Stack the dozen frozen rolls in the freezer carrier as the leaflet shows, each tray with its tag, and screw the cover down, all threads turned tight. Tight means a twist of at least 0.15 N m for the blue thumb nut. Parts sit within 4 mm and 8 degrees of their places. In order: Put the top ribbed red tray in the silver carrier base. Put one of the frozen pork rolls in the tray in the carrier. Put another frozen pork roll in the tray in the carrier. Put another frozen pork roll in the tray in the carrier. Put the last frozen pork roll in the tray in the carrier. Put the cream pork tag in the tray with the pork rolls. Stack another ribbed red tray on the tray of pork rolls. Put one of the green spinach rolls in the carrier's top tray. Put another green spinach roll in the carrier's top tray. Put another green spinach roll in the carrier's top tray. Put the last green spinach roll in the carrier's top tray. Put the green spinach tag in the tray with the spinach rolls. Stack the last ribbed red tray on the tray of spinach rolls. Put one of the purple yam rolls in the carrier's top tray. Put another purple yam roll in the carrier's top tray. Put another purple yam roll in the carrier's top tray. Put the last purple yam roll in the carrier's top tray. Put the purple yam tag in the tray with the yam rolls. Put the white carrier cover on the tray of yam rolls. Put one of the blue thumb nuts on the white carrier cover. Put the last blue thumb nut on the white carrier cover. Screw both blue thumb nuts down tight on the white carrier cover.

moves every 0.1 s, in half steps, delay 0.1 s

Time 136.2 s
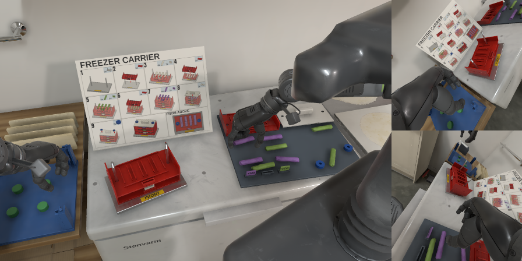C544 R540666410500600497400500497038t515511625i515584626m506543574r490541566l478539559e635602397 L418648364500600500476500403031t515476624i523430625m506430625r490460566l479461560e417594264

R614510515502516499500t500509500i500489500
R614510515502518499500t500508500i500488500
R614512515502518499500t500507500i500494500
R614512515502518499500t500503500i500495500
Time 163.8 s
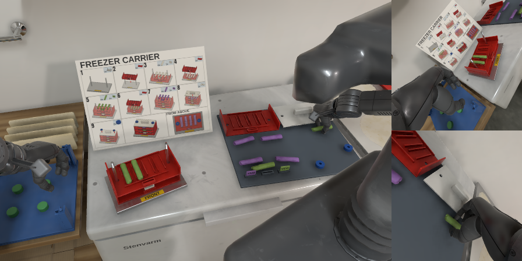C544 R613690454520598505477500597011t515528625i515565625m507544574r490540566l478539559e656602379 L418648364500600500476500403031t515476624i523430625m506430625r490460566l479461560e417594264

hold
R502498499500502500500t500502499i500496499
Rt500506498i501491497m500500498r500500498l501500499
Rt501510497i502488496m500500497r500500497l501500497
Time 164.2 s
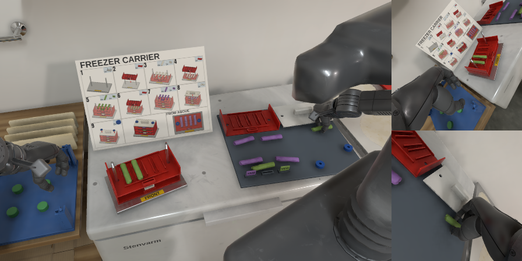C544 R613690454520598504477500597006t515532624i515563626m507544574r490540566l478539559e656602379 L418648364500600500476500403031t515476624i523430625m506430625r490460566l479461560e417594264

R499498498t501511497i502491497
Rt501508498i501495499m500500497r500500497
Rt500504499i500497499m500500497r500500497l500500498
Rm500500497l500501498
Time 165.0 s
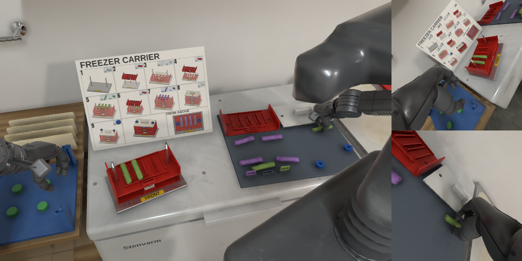C544 R613690454520598504477500597004t515534624i515561625m507544568r490541561l479540555e656602379 L418648364500600500476500403031t515476624i523430625m506430625r490460566l479461560e417594264

R496468498500498500500
R489440495500496500500
R454432482500484500500
R418448468500472500500
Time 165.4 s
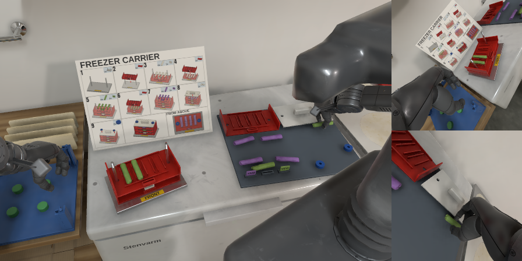C544 R612683454520598505476500597004t515534624i515561625m507544567r490541561l479540555e658602377 L418648364500600500476500403031t515476624i523430625m506430625r490460566l479461560e417594264

R393460459500464500500
R388468459500462500500
R388472459500462500500
R390474458500460500500
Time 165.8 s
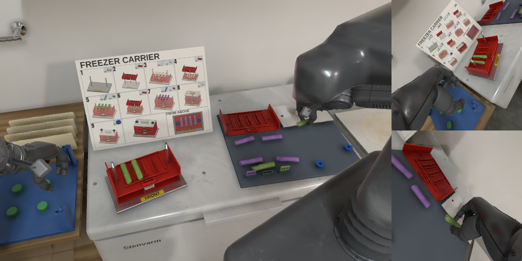C544 R591675447518598510453500588004t515534624i515561625m507544567r490541561l479540555e657601378 L418648364500600500476500403031t515476624i523430625m506430625r490460566l479461560e417594264

R389476456500460500500
R389476456500460500500e463498542
R390476458500462500500e457496543
R390472458500462500500e449496546
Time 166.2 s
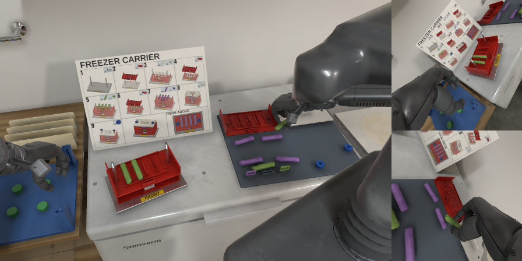C544 R569671438515598514431500572004t515534624i515561625m507544567r490541561l479540555e651602385 L418648364500600500476500403031t515476624i523430625m506430625r490460566l479461560e417594264

R390474458498462501500e446496546
R390474458499462503500e437494547
R390474458499462503500
R390474458500462500500
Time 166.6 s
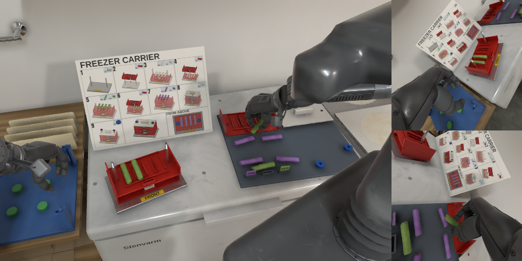C544 R547666431511598518414500552004t515534624i515561625m507544567r490541561l479540555e640601394 L418648364500600500476500403031t515476624i523430625m506430625r490460566l479461560e417594264

R390474458500460500500
R390474458501460502500
R393474459501462502500e420484534
R392474457500462500500e413482532
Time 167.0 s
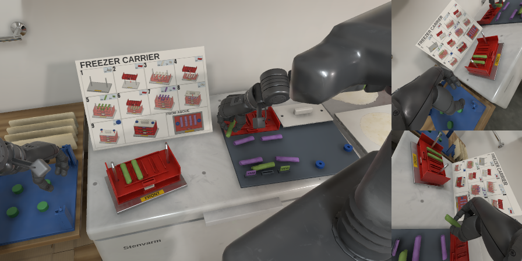C544 R525662423506598520404500527004t515534624i515561625m507544567r490541561l479540555e625600403 L418648364500600500476500403031t515476624i523430625m506430625r490460566l479461560e417594264

R392474457500462500500e402482527
R392474457498462501500e408488521
R393472459499462503500e406488515
R393476459501460502500t500506498i501495499e400492509
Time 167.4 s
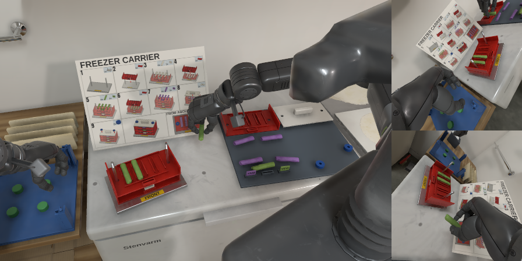C544 R502657414501598521400500501004t515534624i515561625m507544567r490541561l479540555e606596408 L418648364500600501476501403031t515476624i523430625m506430625r490460566l479461560e417593264

R392474461501462502500t500507498r500501499l500501499
R391480460500462500500i501493498m500500498r500501498
R393494459500462500500t500507498i501492498m500500497l500501498
R396508459499462503500t501508498i501491498r500501497l500501498
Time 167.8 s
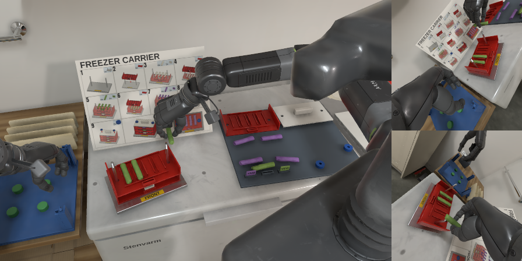C544 R480653407496598520403501474003t515535624i516561625m507544566r490542559l478541554e585595409 L417648364500600500476500403031t515476624i523430625m506430625r490460566l479461560e417593264

R421542468499470503500m500501498
R451576480501480502500m500501498l500500498e438550483
R480592492i501492497r499501498l500500499e468550488
R496590498501496502500e482550491
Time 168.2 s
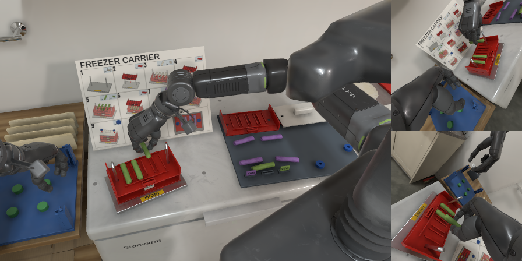C544 R465663401492598519410501457003t515535624i516560626m507545564r490542557l478542551e568603406 L417648364500600500476501403031t515476624i523430625m506430625r490460566l479461560e417593264

R503568501
R504550499t501506499i501495499
R502522499t500503499i500498499m500499502r500499502l501499501
Rm500499503r500499503l501499502
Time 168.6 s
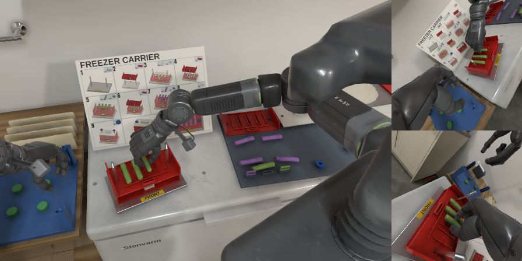C544 R465676401491598519410500456003t515535624i516561625m507545563r490543556l478542551e566611404 L418648364500600500476501403031t515476624i523430625m506430625r490460566l479461560e417594264

Ri500496499m500499504r500499503l501499503
Rr500499502
hold
hold
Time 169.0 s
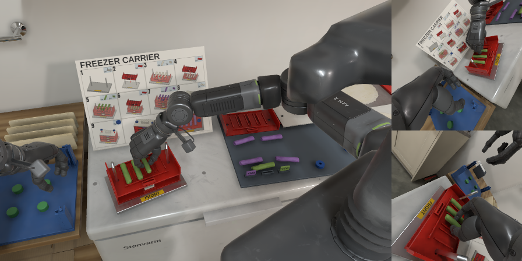C544 R465677401491598519410500456004t515534624i515562626m507544567r490541559l479540554e565612404 L417648364500600500476501403031t515476624i523430625m506430625r490460566l479461560e417594264

hold
R506498501
hold
hold
R503498498
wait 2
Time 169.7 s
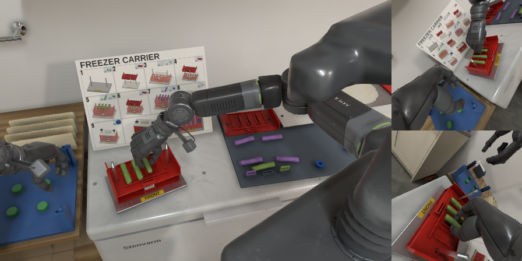C544 R465677401491598519410500456004t515534624i515562626m507544567r490541559l479540554e566612404 L417648364500600500476501403031t515476624i523430625m506430625r490460566l479461560e417594264

R507502496
R508504494t501503499i501497499m500500501r500500501
R508504494t500501500i500499500r500500501
Rt500499500i500501500m500500499r500500499
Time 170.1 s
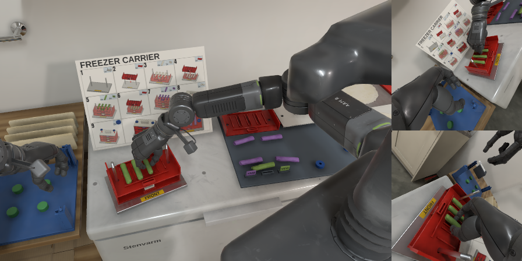C544 R466678400491598519410500456004t515534624i516562626m507544567r490541560l479540554e566612405 L417648364500600500476501403031t515476624i523430625m506430625r490460566l479461560e417594264

Rt500499500i500501500m500500499r500500499
Rt500498500i500502500
Rt500497500i500503500
Rt500497500i499503500
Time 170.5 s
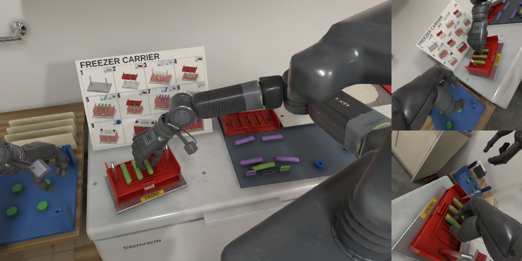C544 R466678400491598519410500456007t515532624i515564626m507544567r490541559l479540554e567612405 L417648364500600500476501403031t515476624i523430625m506430625r490460566l479461560e417594264

Rm500500502r500500502l500500501
Rt500498500l500500502
Rt500497500
Rt500496501i500503500m500500502
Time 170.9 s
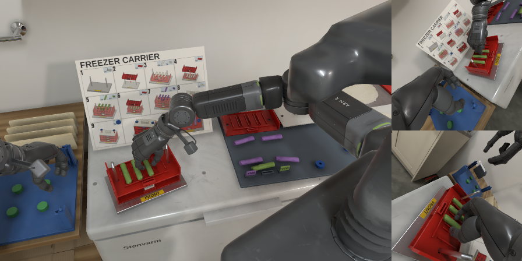C544 R466678400491598519410500456009t515530624i515565626m507544568r490541561l478540555e567612405 L417648364500600500476501403031t515476624i523430625m506430625r490460566l479461560e417594264

R503496501t500495501m499500502r500500502l501499502
R503488501t500494501m499500502r500499503l501499503
R504464499t500494501i500503500m499500502r500499503
R504436499t500497500i500501500m500500502r500500502
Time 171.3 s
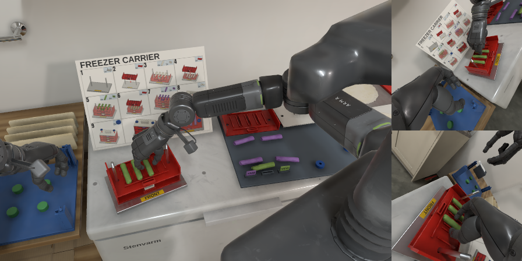C544 R466677400491598519410500456015t515526625i515568626m506544570r490541564l479539558e567612405 L417648364500600500476501403031t515476624i523430625m506430625r490460566l479461560e417594264

R507408500500498500500t500501500i500499500m500500502r500500502l500500501e508450509
R517398501499494498500m500500502e516446509
R541414504497482499500m500500502e532464512
R567448506496470498500
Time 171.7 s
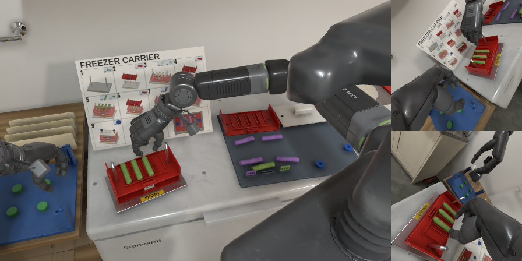C544 R468659400491598518411500454015t515526625i515568626m506544573r490540566l479539559e569604406 L417648364500600500476501403031t515476624i523430625m506430625r490460566l479461560e417594264

R585484508495462496500
R588502509495460496500t500501500i500499500
R587516507494460494500t500506499i500494499r500500499
R585520505494460494500t500502500i500498500r500500501
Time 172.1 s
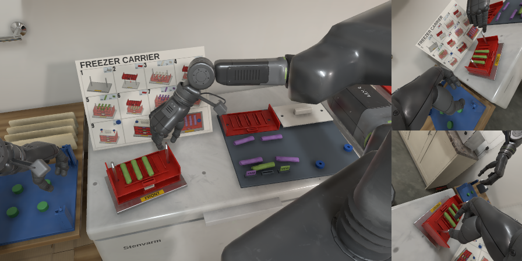C544 R483656402488598513426500433014t515527625i515567626m506544574r490540566l479539559e580604409 L418648364500600500476501403031t515476624i523430625m506430625r490460566l479461560e417594264

R584522507494460494500r500500501e542520501
R585524508497460495500r500500501e539514501
R585524508497460495500e536510500
R587524507496460493500
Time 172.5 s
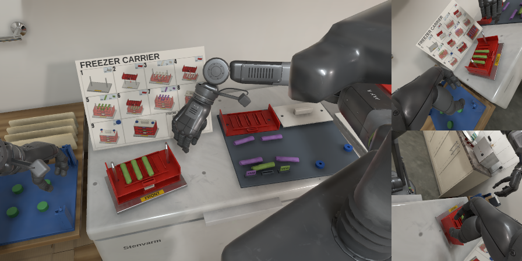C544 R499660403489599507446500416011t515528625i515565626m506544574r490540567l479539559e589608409 L417648364500600501476501403031t515476624i523430625m506430625r490460566l479461560e417594264

R587522507496460493500
R585522508497460492500
R584522507497460492500
R584522507500460493500
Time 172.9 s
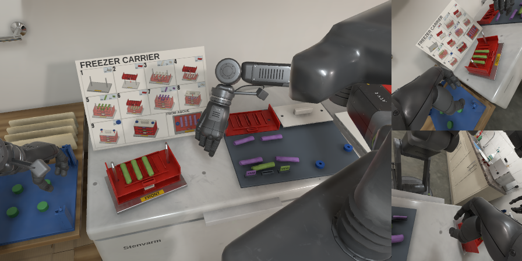C544 R516665404491600502471500404011t515528625i515565626m506544574r490540567l479539559e597610409 L418648364500600500476501403031t515476624i523430625m506430625r490460566l479461560e417594264

R584522507500462493500e529498497
R584522507500460493500e525498498
R582522508500462493500e527498497
R581524506500462493500e524504496
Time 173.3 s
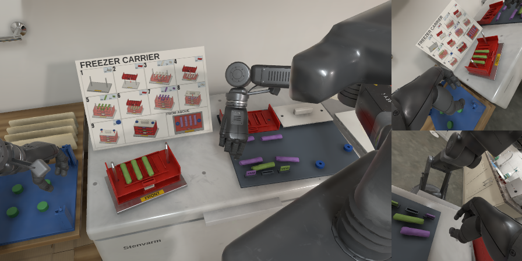C544 R532669406495600500498500400011t515528625i515565626m506544574r490540567l479539559e603611408 L418648364500600500476501403031t515476624i523430625m506430625r490460566l479461560e417594264

R583530505500462493500e526506495
R577536504500462493500e523508494
R555548504501474494500e514512496
R527552501501488497500
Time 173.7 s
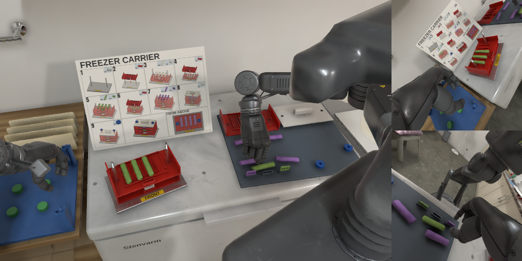C544 R548676407499600500524500403011t515528625i515565626m506544574r490540567l479539559e608612407 L418648364500600500476501403031t515476624i523430625m506430625r490460566l479461560e417594264

R509538499
R502514499500498500500
hold
hold
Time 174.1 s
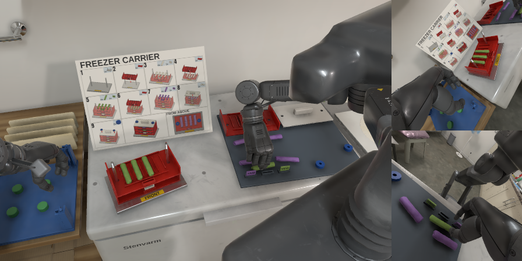C544 R550683407500600500527500404011t515528625i515565626m506544574r490540567l479539559e609614407 L418648364500600500476500403031t515476624i523430625m506430625r490460566l479461560e417594264

hold
hold
hold
R499500498
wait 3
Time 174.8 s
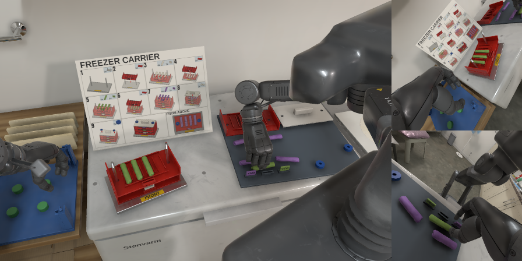C544 R549683407500600500527500404011t515528625i515565626m506544574r490540567l479539559e608614407 L418648364500600500476500403031t515476624i523430625m506430625r490460566l479461560e417594264

R502514499
R502530499
R503536498500502500500
R502530499
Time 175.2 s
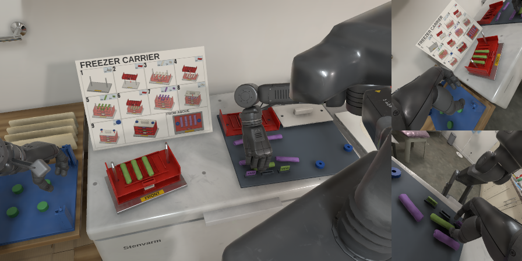C544 R549687407500600500527500404011t515528625i515565626m506544574r490540567l479539559e608616407 L418648364500600500476500403031t515476624i523430625m506430625r490460566l479461560e417594264

R503518498
hold
hold
R502498499t500504500i500497500
Rt500506500i500494500
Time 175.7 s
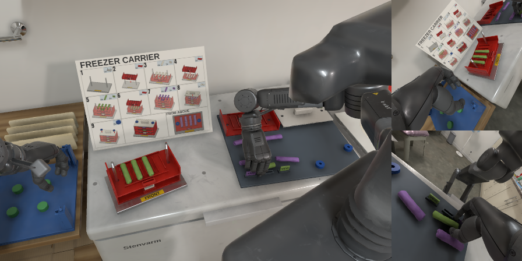C544 R550690407500600500526500403011t515528625i515565626m506544574r490540567l479539559e607618406 L418648364500600500476500403031t515476624i523430625m506430625r490460566l479461560e417594264

Rt500506500
Rt500504499i500496499r500500499
Rt500507497i501493497m500500497r500500497l500500498
Rt501508497l501500497
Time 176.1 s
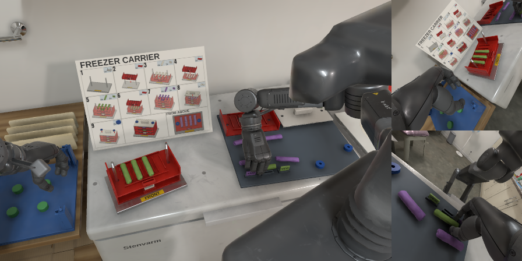C544 R550690407500600500526500403006t515532625i515562626m506544574r490540566l479539559e607618406 L418648364500600500476500403031t515476624i523430625m506430625r490460566l479461560e417594264

Rt501511497i502490497m500500497r500500497
Rm500500497r500500497l501501497
Rm500500497r500500497
Rt501509498m500500497r500500497l500500498
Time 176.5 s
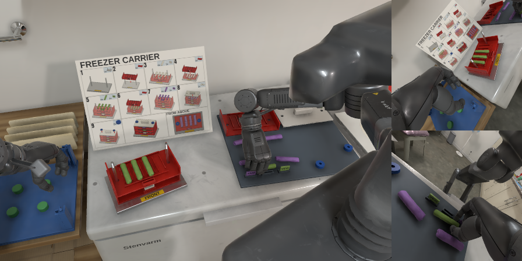C544 R550690407500600500526500403003t515534624i516560625m506544571r490540563l479540556e607618406 L418648364500600500476500403031t515476624i523430625m506430625r490460566l479461560e417594264

Rm500500497r500500497l500500498
hold
Rm500500497r500501497l500501498
hold
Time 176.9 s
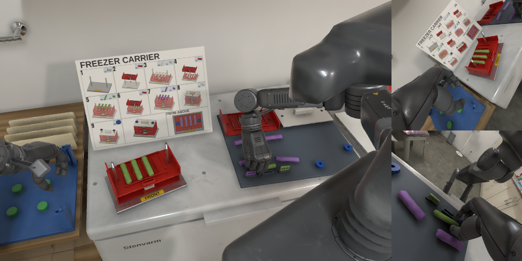C544 R550690407500600500526500403003t515534624i516560625m507544567r490540559l479540553e607618406 L418648364500600500476500403031t515476624i523430625m506430625r490460566l479461560e417594264

R502482499m500500497l500501498
R502454499
R490426499500504500500m500501498r500501499l500501499e506464506
R474412501500514500500
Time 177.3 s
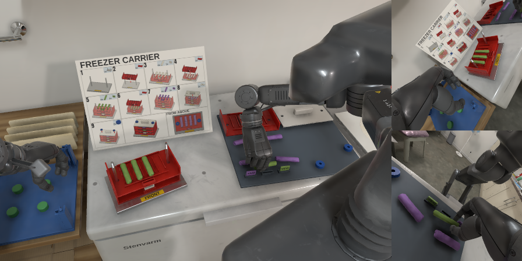C544 R549684407500600500526500403003t515534624i516560625m507544564r490541557l478541551e608617406 L418648364500600500476500403031t515476624i523430625m506430625r490460566l479461560e417594264

R452418501500524500500
R435436503500534500500r499501499
R423456503500538500500
R420466503500540500500
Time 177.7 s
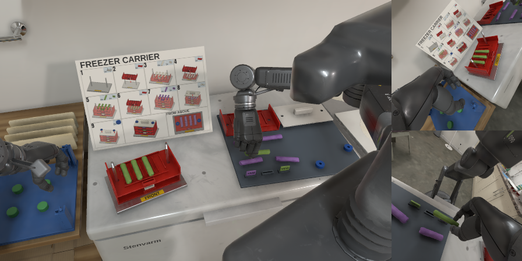C544 R539670408500600500508500400003t515534624i516560625m507545563r490542556l478542551e605611408 L418648364500600500476500403031t515476624i523430625m506430625r490460566l479461560e417594264

R420472503500540500500
R422474502500540500500e457490504
R423474503501540502500e459488503
R423474503501540502500e461488502
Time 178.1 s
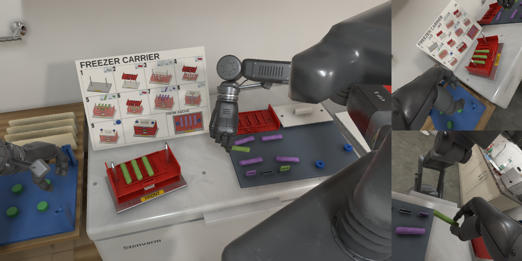C544 R523665408501600500481500402003t515534624i516560625m507545563r490542556l478542551e596610409 L418648364500600500476500403031t515476624i523430625m506430625r490460566l479461560e417594264

R423474503501540502500
R422474502501540502500
R420472503501540502500
R423474503501540502500
